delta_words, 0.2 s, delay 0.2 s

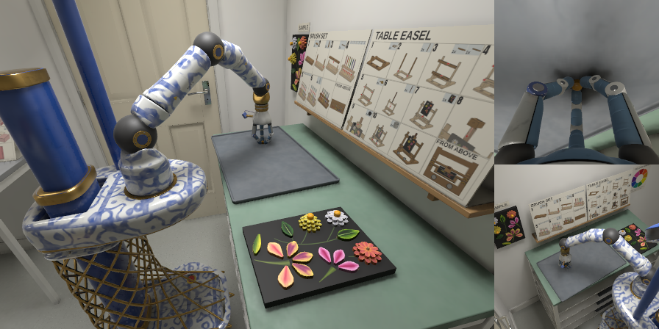R 47 450 1031, 0 100 0, 86 0 50, 13, tips 0 -14 146, 13 7 146, -13 7 146. Base. Camera 470, -3 49 87, 100 6 0

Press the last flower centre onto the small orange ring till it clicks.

R right 1 up 17 near 2 close 13t500502499i497498498m503498499 B500500500
